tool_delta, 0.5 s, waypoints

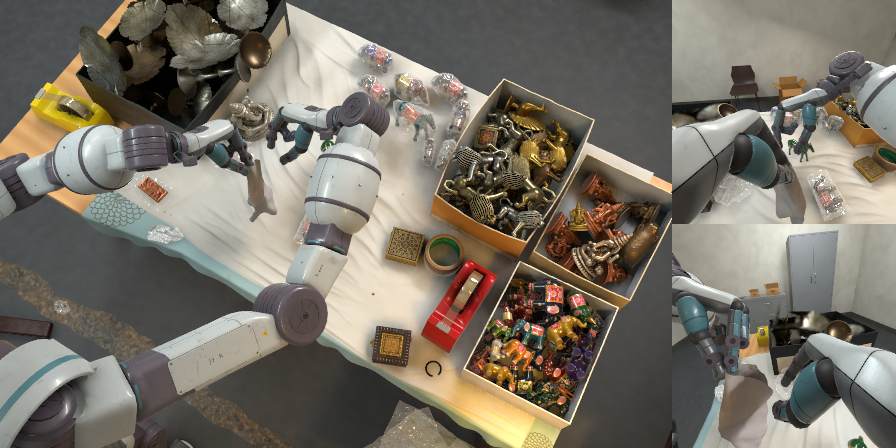R -190 1455 803, -52 79 -33, -60 -7 79, 14, tips 21 34 154, 23 82 155, 9 54 93. L -260 1404 739, 46 87 -20, -39 0 -92, 0, tips 21 -48 155, 25 -66 155, 9 -56 79. Camera 1680, -4 92 39, 100 4 0

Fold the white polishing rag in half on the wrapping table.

R495517531500500500499t500500499i500499499m500500500 L500500500t502479493i503517494m500500500
